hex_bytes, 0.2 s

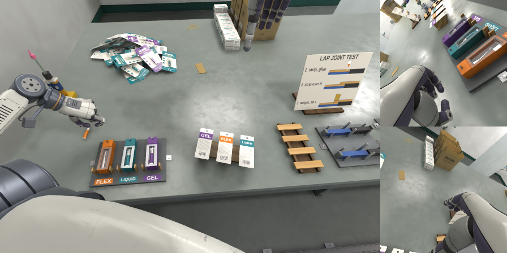R 151 216 442, 0 100 0, 40 0 92, 96, tips 15 -12 123, 21 106 124, 4 106 125, -13 107 122, -28 104 102. L -363 549 415, 0 100 10, -99 1 -10, 7, tips 18 -31 106, 18 -63 108, 6 -44 74, -10 -40 66, -21 -39 59. Base. Camera 618, 0 80 60, 100 0 0

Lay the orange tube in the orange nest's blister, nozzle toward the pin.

8008008008008008000008008008008008008008008008008008008008008008006E39A38E485F8907D0ED3800800800800800800800800800800800800800800800800800800
